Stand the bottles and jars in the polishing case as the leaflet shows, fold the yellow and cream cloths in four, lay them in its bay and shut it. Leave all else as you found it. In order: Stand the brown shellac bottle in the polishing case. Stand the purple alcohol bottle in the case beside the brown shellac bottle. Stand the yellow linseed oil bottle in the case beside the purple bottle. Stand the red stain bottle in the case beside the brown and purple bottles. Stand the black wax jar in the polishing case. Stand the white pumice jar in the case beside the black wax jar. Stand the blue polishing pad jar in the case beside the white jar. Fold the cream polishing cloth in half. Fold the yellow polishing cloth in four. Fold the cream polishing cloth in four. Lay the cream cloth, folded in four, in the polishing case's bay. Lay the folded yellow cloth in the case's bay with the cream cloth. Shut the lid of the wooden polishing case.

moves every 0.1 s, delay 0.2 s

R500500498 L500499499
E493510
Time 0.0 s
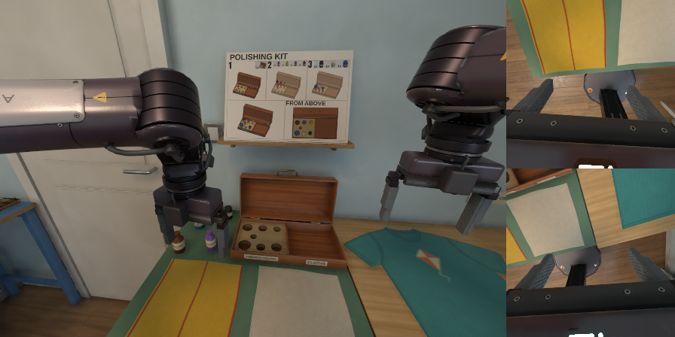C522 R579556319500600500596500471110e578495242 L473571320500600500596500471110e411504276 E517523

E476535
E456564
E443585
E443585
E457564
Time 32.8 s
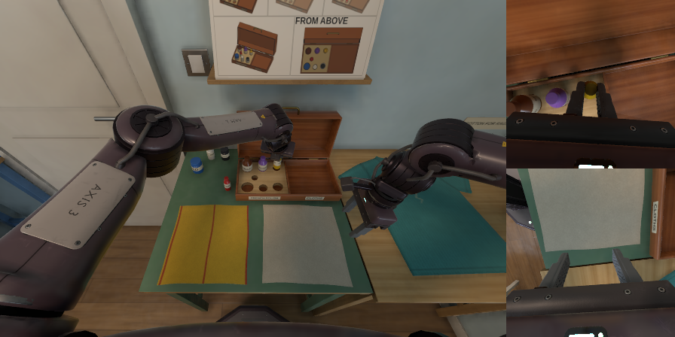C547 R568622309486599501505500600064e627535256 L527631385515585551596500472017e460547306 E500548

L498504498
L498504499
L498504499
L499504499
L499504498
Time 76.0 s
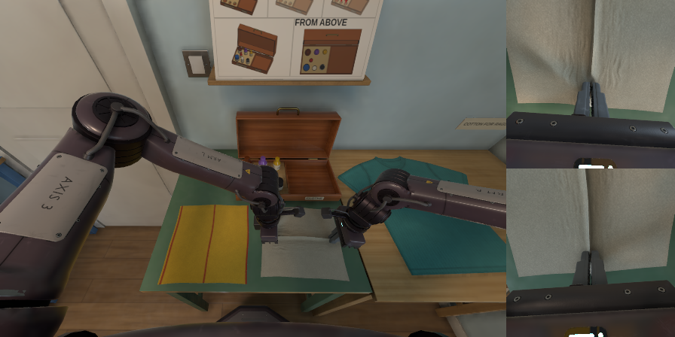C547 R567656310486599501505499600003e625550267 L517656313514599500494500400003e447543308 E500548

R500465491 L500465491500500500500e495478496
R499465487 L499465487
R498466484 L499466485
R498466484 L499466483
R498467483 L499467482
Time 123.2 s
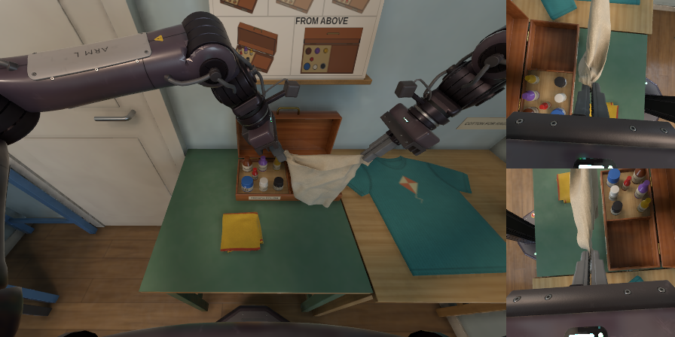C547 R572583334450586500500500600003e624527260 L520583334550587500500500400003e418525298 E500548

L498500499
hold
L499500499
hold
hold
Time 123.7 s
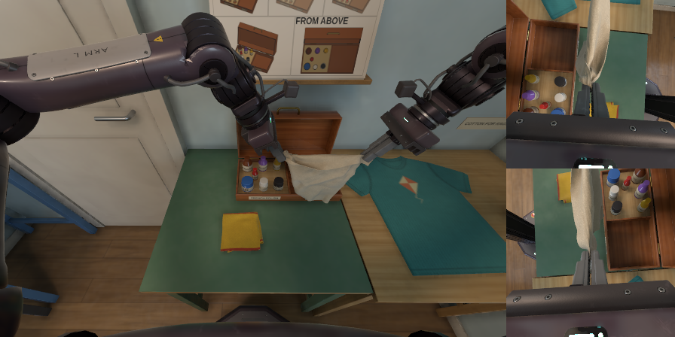C547 R572583334450587500500500600003e624527260 L520583334550587500500500400003e418525298 E500548

hold
hold
hold
hold
hold
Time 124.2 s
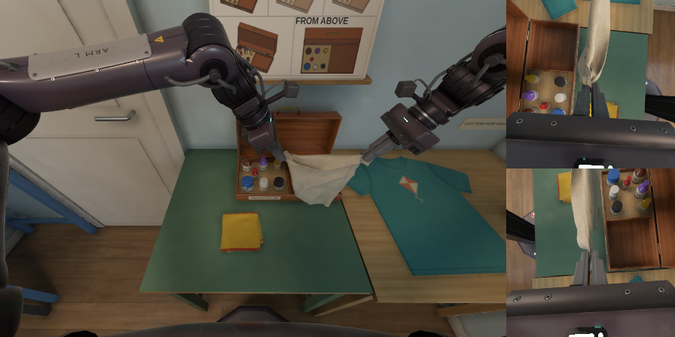C547 R572583334450587500500500600003e624527260 L520583334550587500500500400003e418525298 E500548

hold
hold
hold
hold
hold
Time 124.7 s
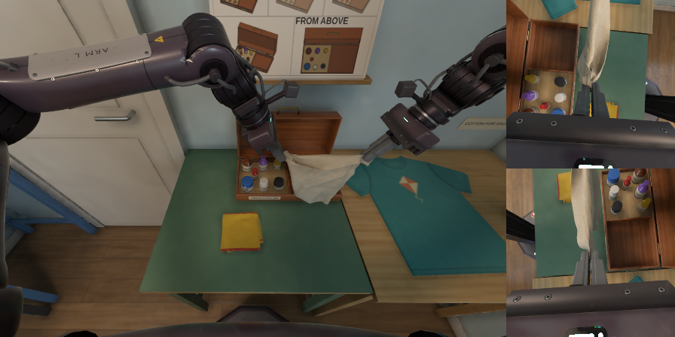C547 R572583334450587500500500600003e624527260 L520583334550587500500500400003e418525298 E500548

hold
R499506507500500499500 L499506507500500501500
R499514514500500497500 L499514514500500503500
R499525513500500495500 L499525513500500504500
R499531507500500495500 L499532507501500505500e514506507
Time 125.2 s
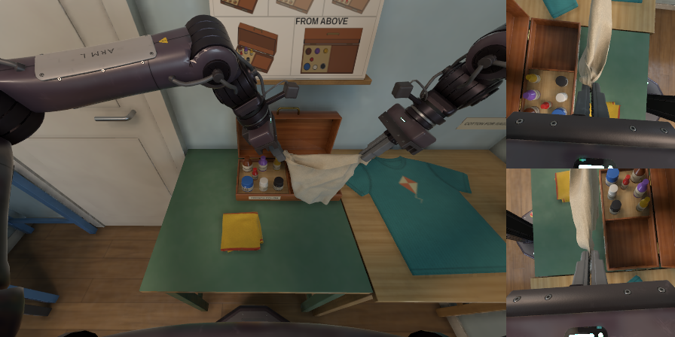C547 R572585337451587500500500600003e623527262 L520585337549587500500500400003e419525299 E500548

R499532494500500495500 L500533494501500505500e510506505
R498531483501500494500 L499531483500500505500
R498529475501501494500 L499529475500500505500
R499526472500500495500 L499526473500500505500
R499525472500500495500e507507488 L499526472500500505500
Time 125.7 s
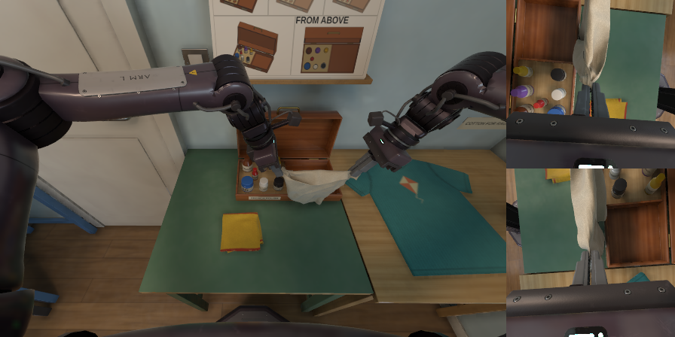C547 R572602335460592500500500600003e623530264 L520602335540592500500500400003e425528302 E500548

R499525473500500495500e506508489 L499526473500500505500
R499525473500500495500e506511490 L499525473500500505500
R499526472500500495500e506514490 L499525472500500505500
R499525472500500495500e505516491 L499526472500500505500
R499525472500500495500e504513491 L499526472500500505500
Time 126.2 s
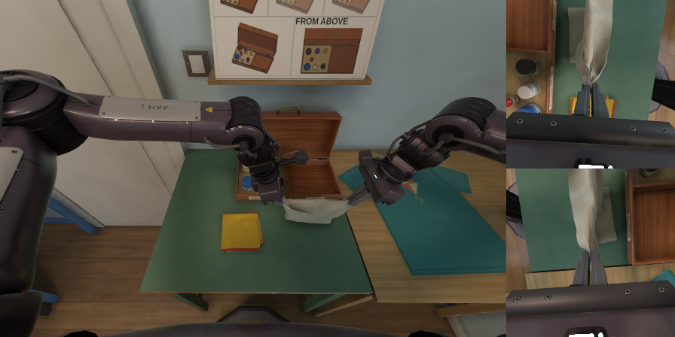C547 R572617320469595500501500600003e628537256 L521617321531595500500500400003e428533304 E500548

R499525472500500495500e502511492 L499525472500500505500
R498524472500500495500e503512492 L498525472500500505500
R499525472500500495500e503512492 L498525473500500505500
R499526473500500495500e503510494 L499526473500500504500
R499527474500500496500e503509493 L500527473500500503500
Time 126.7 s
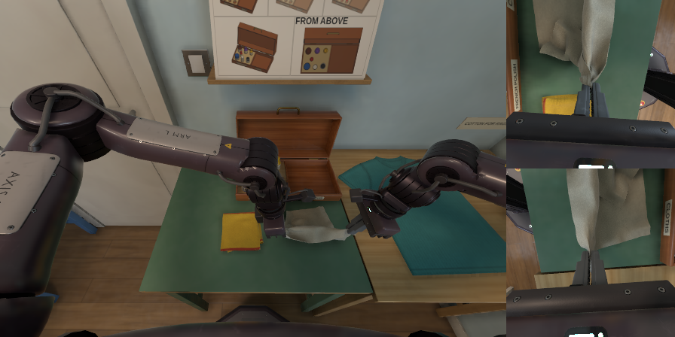C547 R571632305478598500501500600003e630545250 L520632306522598500500500400003e435539306 E500548

R499527474500500497500e502508494 L499527474500500503500
R499526475500500498500e501508493 L499527475500501503500
R499525475500500498500e501508494 L499527476
R499522479500500498500e501507496 L499522479501500502500e506511501
R499516484500500498500 L499516484501500501533e512508500
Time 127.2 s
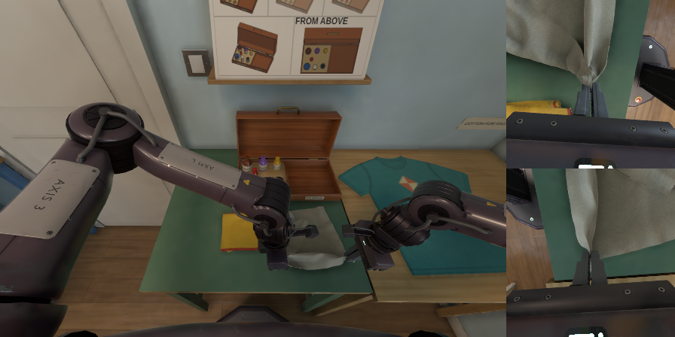C547 R571647292484599500501500600003e631550245 L520647292515599500499500400003e444546308 E500548

R499508491 L499509491500500501500e507505500
R499502497e499500500
Re499502499
hold
hold
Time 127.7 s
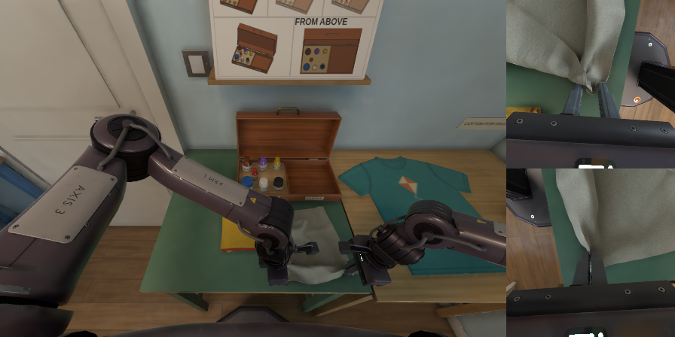C547 R571653286486599500501500600003e632551244 L520653287514599500499500400030e448551308 E500548

L499498499
L498491499
L497482500
L496475501
L494473502
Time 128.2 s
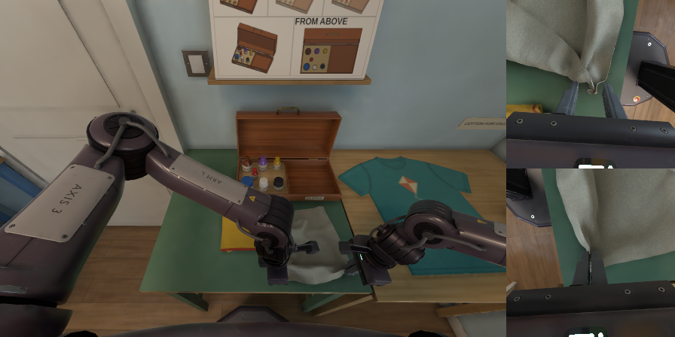C547 R571653286486599500501500600003e632552244 L520651287514599500499500400036e448551308 E500548

L495476503
L496482504
L497490502
hold
hold
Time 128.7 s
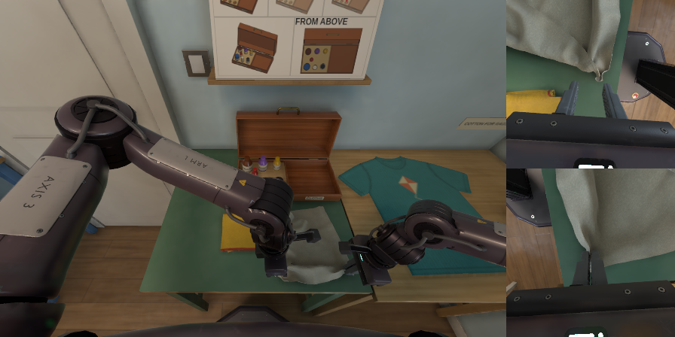C547 R571653286486599500501500600003e632552244 L518639289514599500499500400036e443543308 E500548

hold
hold
L500500499
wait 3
L505507493500500500487e512503500
L511516487e521509500
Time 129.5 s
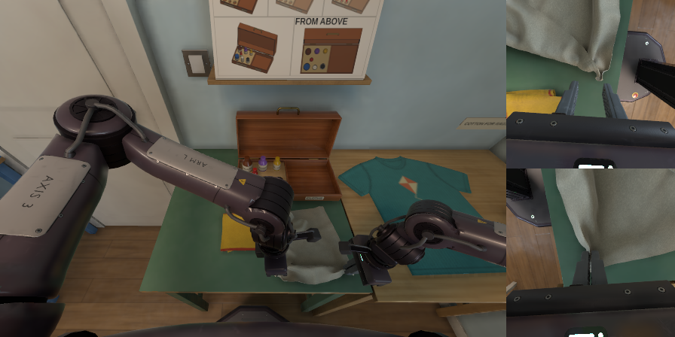C547 R571653286486599500501500600003e632552244 L518639289514599500499500400036e443543308 E500548

L517524481
L519528479
L512527485
L504522493
L500514498
